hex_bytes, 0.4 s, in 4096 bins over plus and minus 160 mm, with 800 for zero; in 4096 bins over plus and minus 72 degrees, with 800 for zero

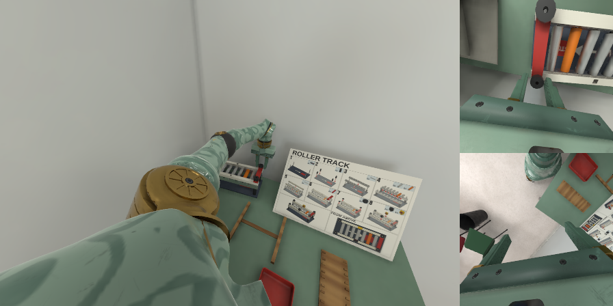R 350 86 -144, 0 100 0, -31 0 95, 110. L 166 483 658, 1 100 0, -87 0 49, 33. Base. Head 72 32. Camera 1404, 0 53 85, 100 0 0

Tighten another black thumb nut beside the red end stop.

80080080080080080000080280780A800800800FD3800800800800800
